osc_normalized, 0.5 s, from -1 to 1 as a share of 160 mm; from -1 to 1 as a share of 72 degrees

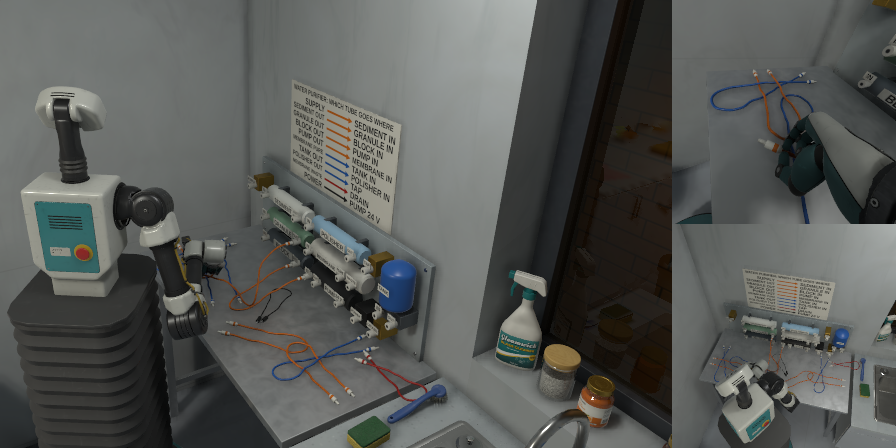R 380 -215 854, 6 42 -91, 99 -15 0, 0, tips 17 40 106, 19 56 108, 7 45 63, -10 43 56, -22 42 51. Base. Camera -1438 -646 1970, 90 -2 -44, 0 -100 5

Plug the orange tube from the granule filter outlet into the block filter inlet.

[0.134, -0.051, 0.431, 0.095, -0.022, -0.201, 0.99, 0.001, 0.012, -0.008, 0.006, -0.007, -0.001, 0.000, 0.000, 0.000, 0.000, 0.000, 0.000, 0.000, 0.000, 0.000, 0.000, 0.000, 0.000]
